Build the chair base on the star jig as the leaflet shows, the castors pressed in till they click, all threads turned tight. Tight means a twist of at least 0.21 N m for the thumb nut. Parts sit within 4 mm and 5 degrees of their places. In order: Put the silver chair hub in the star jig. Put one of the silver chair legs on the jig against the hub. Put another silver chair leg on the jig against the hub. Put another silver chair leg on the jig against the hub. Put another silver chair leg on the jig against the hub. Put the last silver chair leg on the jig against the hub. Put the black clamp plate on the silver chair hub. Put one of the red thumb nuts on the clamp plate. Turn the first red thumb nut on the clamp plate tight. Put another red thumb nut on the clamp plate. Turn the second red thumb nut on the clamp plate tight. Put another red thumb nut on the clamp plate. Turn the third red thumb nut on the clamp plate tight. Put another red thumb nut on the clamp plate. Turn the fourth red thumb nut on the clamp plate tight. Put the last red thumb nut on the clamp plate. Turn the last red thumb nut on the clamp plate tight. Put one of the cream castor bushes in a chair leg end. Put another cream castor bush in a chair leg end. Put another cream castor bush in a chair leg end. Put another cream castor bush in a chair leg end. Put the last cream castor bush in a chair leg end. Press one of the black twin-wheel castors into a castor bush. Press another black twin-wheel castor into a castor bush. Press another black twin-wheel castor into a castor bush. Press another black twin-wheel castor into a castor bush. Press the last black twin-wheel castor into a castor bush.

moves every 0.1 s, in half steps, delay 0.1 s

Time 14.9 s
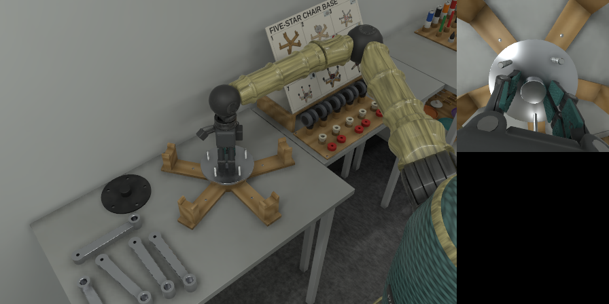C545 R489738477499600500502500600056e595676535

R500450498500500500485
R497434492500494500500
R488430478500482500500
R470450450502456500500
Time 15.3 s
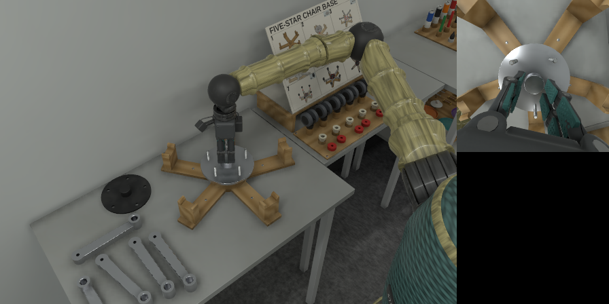C545 R489728476499600499499501600041e595674534

R451476424502432500500
R442492411502420498500e408408459
R443498405502416500500
R443500407500416500500
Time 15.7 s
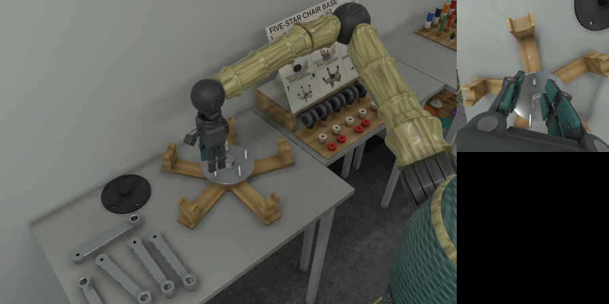C545 R478723460500600501449499586041e580654528

R442500409500416500500
R442500409500416500500e410462447
R441498406498416502500e412476447
R443500407498416502500e412480443
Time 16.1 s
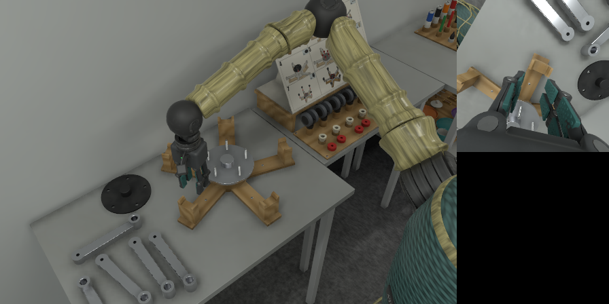C545 R466723440500600501408500539041e559641515

R442502409500416502500e414484442
R442504409500416502500e416492440
R444512411500418502500e418502440
R451532424498428500500e426514447
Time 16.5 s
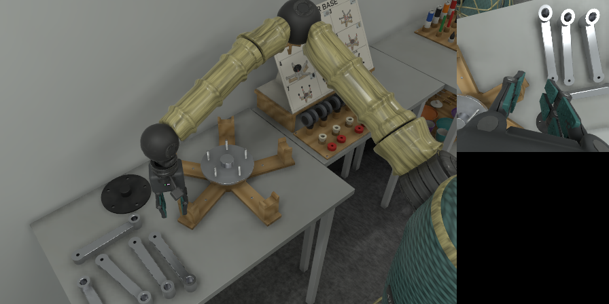C545 R453723419500600501403500476041e540637502

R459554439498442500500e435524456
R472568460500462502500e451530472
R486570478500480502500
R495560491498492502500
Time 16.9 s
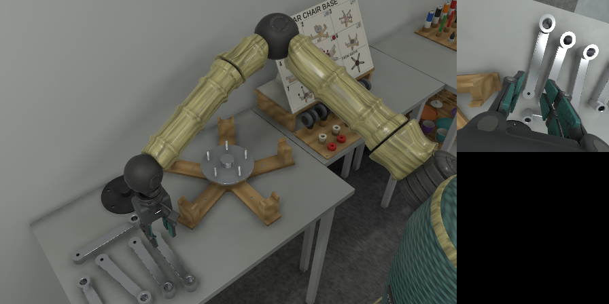C545 R445735408501600501418501442041e525641492

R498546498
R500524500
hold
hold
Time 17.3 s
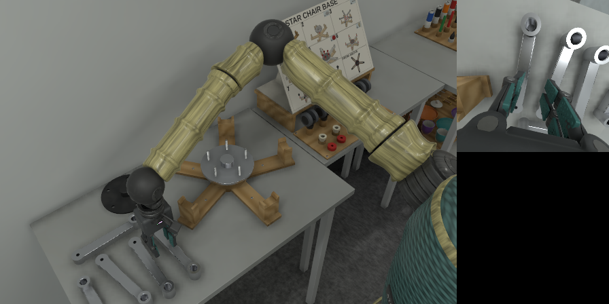C545 R445743407500600500420500441041e522645491

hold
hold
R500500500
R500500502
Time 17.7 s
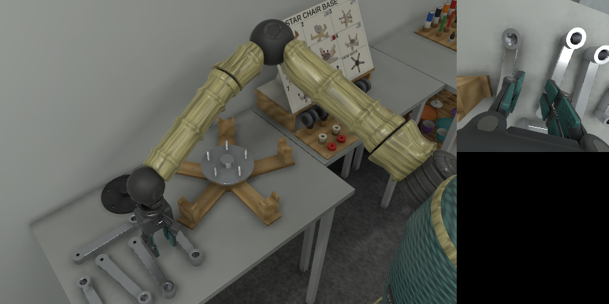C545 R445743407500600500419500441041e522645491

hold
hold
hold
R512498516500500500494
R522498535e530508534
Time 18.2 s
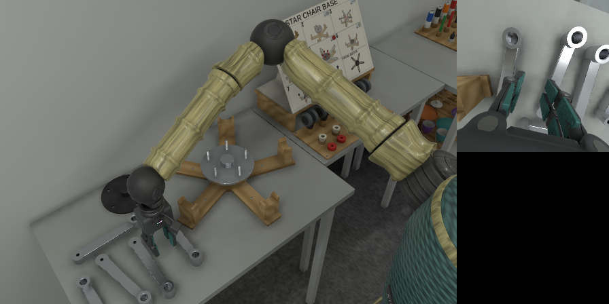C545 R445743408500600500419500441041e523645492

R528498550e539512543
R530500550e541510541
R525500541e536506534
R519498528e525504523
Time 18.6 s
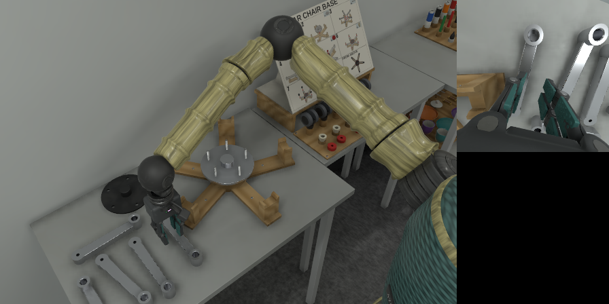C545 R450743417500600499419499441035e530647499

R510498517e514504514
hold
hold
hold
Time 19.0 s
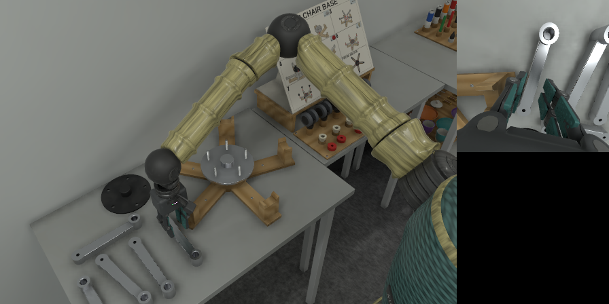C545 R453743422500600499419499441035e534648503

hold
hold
R500518498
R500536498
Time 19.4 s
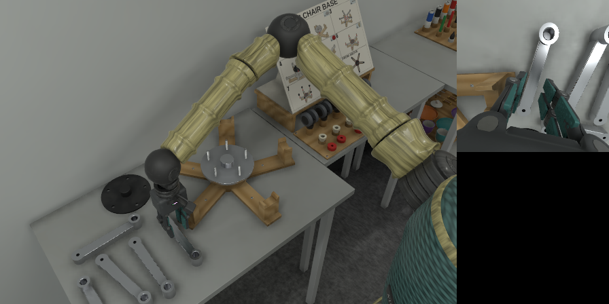C545 R453745421500600499419500441035e533648502

R500542498
R500540500
R502536500
R502528500e494516501
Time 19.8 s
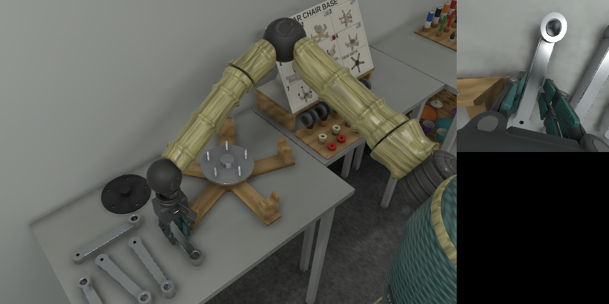C545 R453753421500600499419500441035e531650502

R500516498
hold
hold
R500498500500498500483
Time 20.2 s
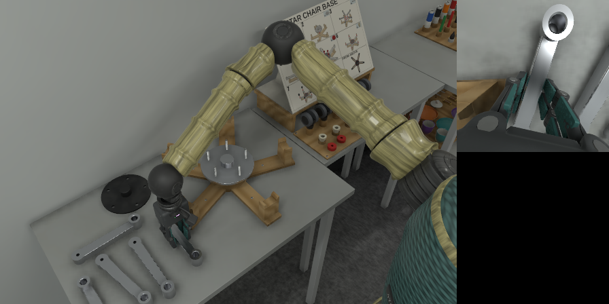C545 R453756421500600499419500441035e530652502

hold
hold
hold
hold
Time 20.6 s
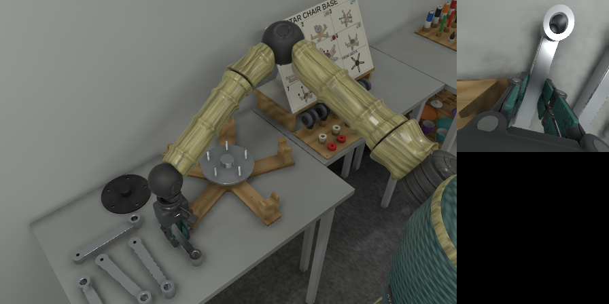C545 R453756422500600499420500440029e530652502

hold
R500478498
R502454498
R502438498
R502432498e516480504
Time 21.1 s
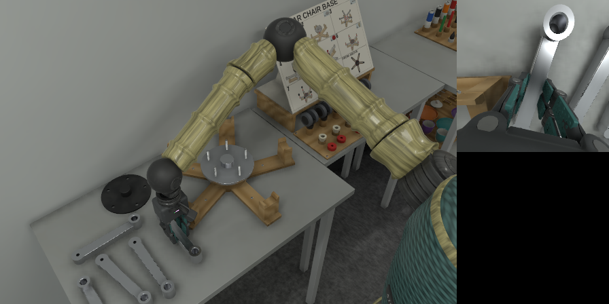C545 R453750421500600499420500440029e532650502

R502428500e519480506
R507422505e523476507
R529416513e542474519
R551418526e561482533
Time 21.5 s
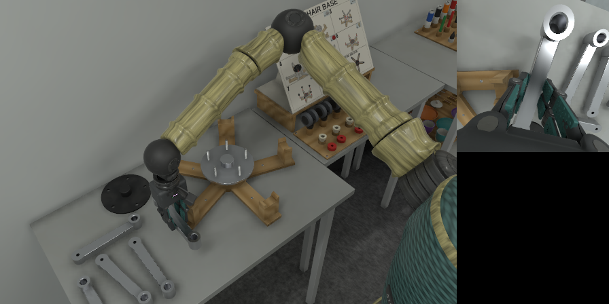C545 R454733422500600499420500440029e537645504

R574440541e578500552
R591468551e589520561
R596490556e593534561
R598498556502500498500e597546562
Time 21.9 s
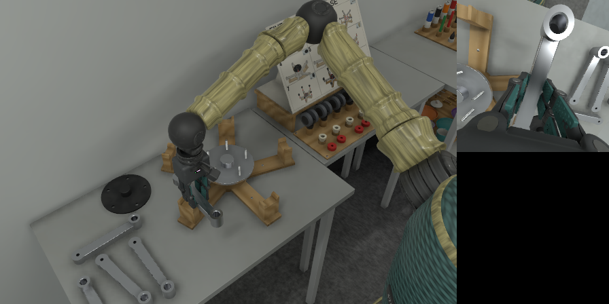C545 R471723432499600499420499440029e553645514

R600500556e600556558
R600500556e604570557
R600500556
R598500556
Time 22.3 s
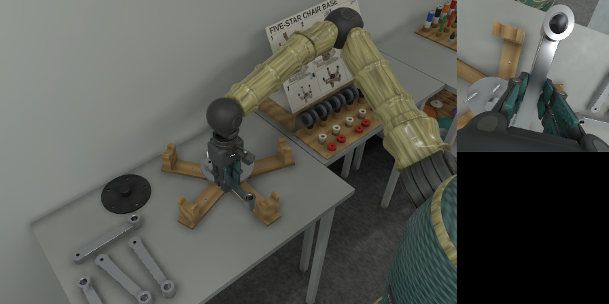C545 R493723444499600500420499440029e576658527

R587502549
R574504539
R549510526
R528516515
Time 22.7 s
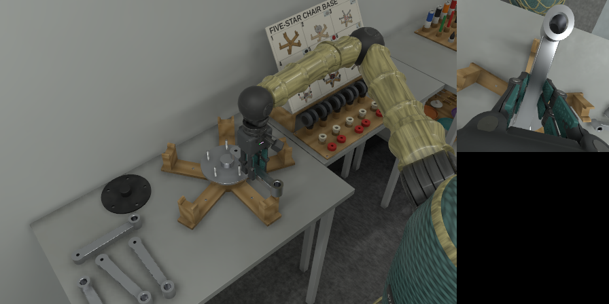C545 R510723454499600499420499440029e597678535

R511512505
hold
hold
hold
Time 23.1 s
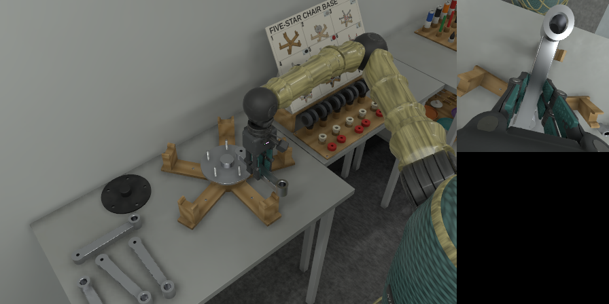C545 R513725456500600500420500440029e601684536

R496500483
R494500467498500500500
R492500463
R494500469
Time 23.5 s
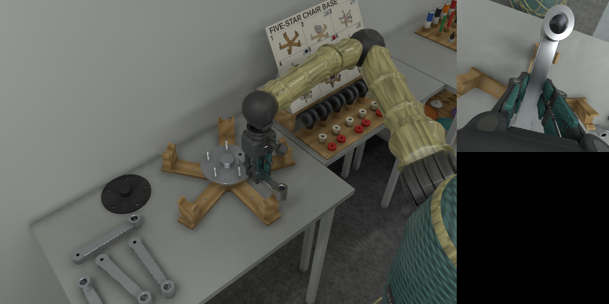C545 R512726451500600500420500440029e598680535

R498502484
R500506496
R500514500
R498518498
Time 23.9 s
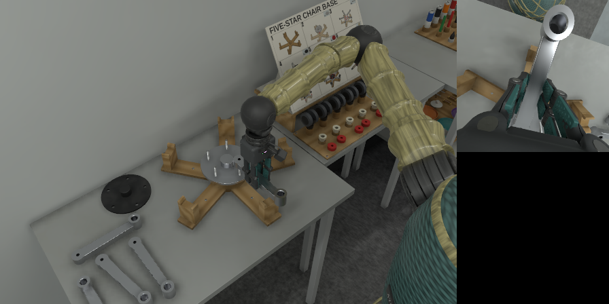C545 R511728449500600499420500440029e595677535

R498512496
R502502498
hold
hold
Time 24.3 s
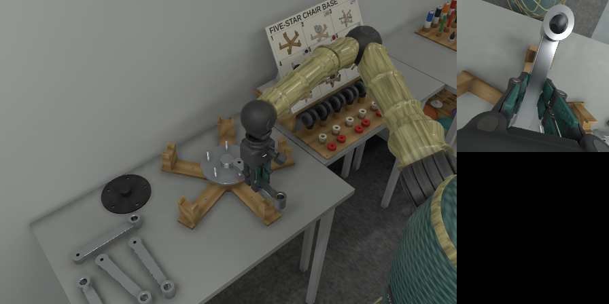C545 R511730448500600499420500440029e595677535

R498512500
R498528500
R500532498
R502526498
